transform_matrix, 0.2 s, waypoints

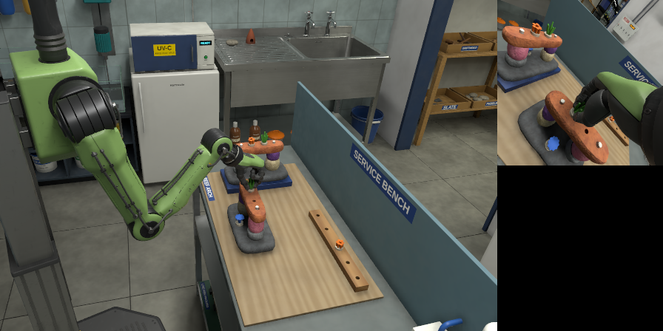R 510 -163 1031, 10 -5 -99, 99 4 10, 7, tips 14 33 124, 24 54 125, 7 55 125, -10 43 56. Base. Camera -60 -1029 1767, 46 71 -54, 85 -52 4
matrix: -0.038 0.994 0.105 0.510 0.998 0.043 -0.048 -0.163 -0.053 0.103 -0.993 1.031; gripper: 0.007; thumb: 0.014 0.033 0.124; index: 0.024 0.054 0.125; middle: 0.007 0.055 0.125; ring: -0.010 0.043 0.056
base: 0.000 0.000 0.000

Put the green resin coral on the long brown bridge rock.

matrix: -0.035 0.994 0.105 0.510 0.998 0.041 -0.048 -0.163 -0.052 0.103 -0.993 1.025; gripper: 0.000; thumb: 0.014 0.034 0.124; middle: 0.007 0.055 0.124
